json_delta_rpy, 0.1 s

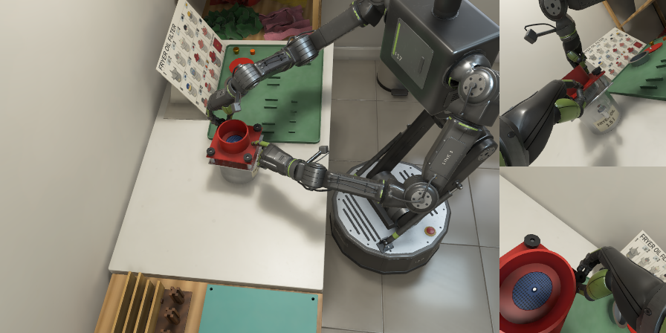R 624 -229 923, 0 1 -100, 84 -54 -1, 20, tips 13 31 124, 24 66 125, 6 65 125, -10 40 62, -21 39 56. L 550 -50 875, 29 -51 -81, -41 70 -58, 0, tips 33 -78 95, 29 -110 121, 5 -40 64, -10 -38 58, -22 -37 55. Base. Camera 823 773 2087, -15 -55 -82, -92 38 -9

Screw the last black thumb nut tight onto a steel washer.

{"right": {"position": {"x": 0.8, "y": 0.9, "z": 0.3}, "rotation": {"roll": -0.1, "pitch": 0.1, "yaw": 7.7}, "grip": 0.24, "index": {"index_x": 0.2, "index_y": 1.1, "index_z": 0.1}, "middle": {"middle_x": 0.2, "middle_y": 1.3, "middle_z": 0.2}}, "left": {"position": {"x": 0.4, "y": 0.8, "z": -0.2}}}
